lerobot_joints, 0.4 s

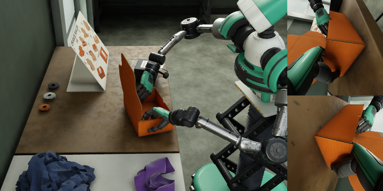R joints 64 63 -70 110 70 -29 -64, 572 -165 34, 76 -4 -65, -1 100 -8, 4, tips 15 40 122, 19 59 124, 4 58 125, -12 58 121, -27 58 109. L joints 34 36 -32 107 64 -46 -64, 567 70 42, 67 -15 -73, -4 97 -23, 17, tips 14 -34 123, 22 -65 125, 4 -65 126, -13 -65 122, -27 -64 110. Torso joints 240. Base. Camera 919 1228 1011, -23 -80 -56, -96 27 1
{"right_j1.pos": 63.8, "right_j2.pos": 63.0, "right_j3.pos": -70.4, "right_j4.pos": 109.5, "right_j5.pos": 69.8, "right_j6.pos": -29.1, "right_j7.pos": -63.6, "right_grip.pos": 4, "right_thumb_x.pos": 15.2, "right_thumb_y.pos": 39.6, "right_thumb_z.pos": 122.4, "right_index_x.pos": 19.5, "right_index_y.pos": 58.6, "right_index_z.pos": 124.1, "right_middle_x.pos": 4.2, "right_middle_y.pos": 58.2, "right_middle_z.pos": 125.2, "right_ring_x.pos": -12.0, "right_ring_y.pos": 57.9, "right_ring_z.pos": 121.2, "right_little_x.pos": -27.1, "right_little_y.pos": 57.7, "right_little_z.pos": 108.6, "left_j1.pos": 34.1, "left_j2.pos": 36.4, "left_j3.pos": -32.4, "left_j4.pos": 106.8, "left_j5.pos": 63.6, "left_j6.pos": -45.6, "left_j7.pos": -64.4, "left_grip.pos": 17, "left_thumb_x.pos": 14.4, "left_thumb_y.pos": -33.8, "left_thumb_z.pos": 123.1, "left_index_x.pos": 22.3, "left_index_y.pos": -65.3, "left_index_z.pos": 125.2, "left_middle_x.pos": 4.2, "left_middle_y.pos": -65.4, "left_middle_z.pos": 125.6, "left_ring_x.pos": -12.7, "left_ring_y.pos": -64.9, "left_ring_z.pos": 122.0, "left_little_x.pos": -26.9, "left_little_y.pos": -63.9, "left_little_z.pos": 109.8, "t1.pos": 239.5, "forward.pos": 0.0, "left.pos": 0.0, "turn_left.pos": 0.0}

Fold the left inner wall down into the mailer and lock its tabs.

{"right_j1.pos": 63.3, "right_j2.pos": 62.9, "right_j3.pos": -70.8, "right_j4.pos": 108.9, "right_j5.pos": 69.1, "right_j6.pos": -28.4, "right_j7.pos": -63.8, "right_grip.pos": 0, "right_thumb_x.pos": 18.3, "right_thumb_y.pos": 63.8, "right_thumb_z.pos": 110.8, "right_index_x.pos": 19.7, "right_index_y.pos": 44.4, "right_index_z.pos": 118.5, "right_middle_x.pos": 4.3, "right_middle_y.pos": 50.1, "right_middle_z.pos": 121.1, "right_ring_x.pos": -11.9, "right_ring_y.pos": 56.6, "right_ring_z.pos": 120.8, "right_little_x.pos": -27.1, "right_little_y.pos": 57.6, "right_little_z.pos": 108.5, "left_j1.pos": 37.6, "left_j2.pos": 35.4, "left_j3.pos": -35.6, "left_j4.pos": 107.0, "left_j5.pos": 55.7, "left_j6.pos": -50.9, "left_j7.pos": -60.2, "left_grip.pos": 2, "left_thumb_x.pos": 18.5, "left_thumb_y.pos": -56.4, "left_thumb_z.pos": 114.5, "left_index_x.pos": 20.8, "left_index_y.pos": -48.5, "left_index_z.pos": 119.4, "left_middle_x.pos": 4.4, "left_middle_y.pos": -55.3, "left_middle_z.pos": 121.4, "left_ring_x.pos": -12.2, "left_ring_y.pos": -57.5, "left_ring_z.pos": 119.3, "left_little_x.pos": -27.1, "left_little_y.pos": -60.8, "left_little_z.pos": 109.3, "t1.pos": 239.3, "forward.pos": -0.1, "left.pos": -0.1, "turn_left.pos": 0.0}
